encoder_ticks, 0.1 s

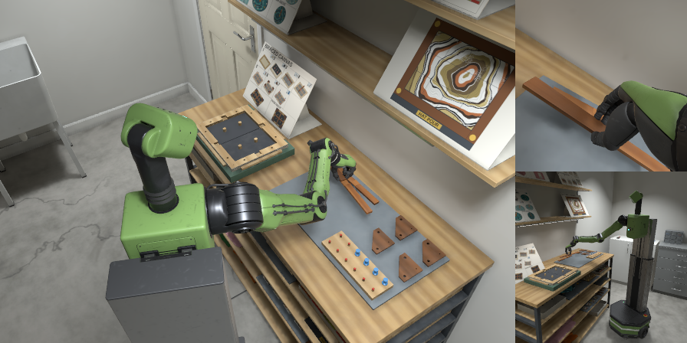R joints 29 37 59 -74 59, 533 -579 79, -2 -2 -100, 29 -96 1, 19, tips 15 29 124, 24 63 125, 6 63 125, -10 41 58. Torso joints 819. Base. Camera -629 -165 1294, 72 -5 -70, -13 -99 -6
2379,2474,2722,1211,2714,19,15,29,124,24,63,125,6,63,125,-10,41,58,819,0,0,2048

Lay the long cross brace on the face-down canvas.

2368,2488,2763,1119,2798,5,17,43,120,23,56,123,6,55,122,-10,42,56,819,0,0,2048
